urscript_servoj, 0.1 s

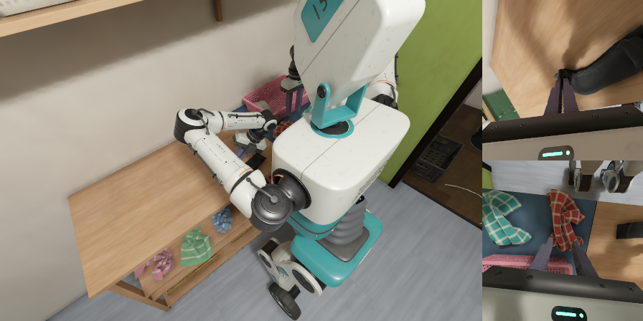R joints 127 60 -118 117 -72 87 -121, 392 -275 151, 0 0 -100, 12 99 0, 45. L joints 104 3 -112 108 85 -99 70, 406 97 63, 32 50 -81, -43 -68 -59, 5. Torso joints 301. Base. Camera -118 419 773, 54 -38 -75, -66 -75 -9
servoj([2.2153, 1.0412, -2.0555, 2.0387, -1.2547, 1.5123, -2.1106]) # right
rq_move(165) # right
servoj([1.8180, 0.0610, -1.9623, 1.8876, 1.4765, -1.7361, 1.2152]) # left
rq_move(244) # left
set_torso([0.301])
set_base([0.000, 0.000, 0.0000])

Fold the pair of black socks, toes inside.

servoj([2.2144, 1.0432, -2.0560, 2.0399, -1.2556, 1.5109, -2.1112]) # right
servoj([1.8277, -0.0633, -2.0139, 1.8165, 1.5301, -1.7483, 1.2941]) # left
rq_move(255) # left
set_base([0.000, 0.000, 0.0001])
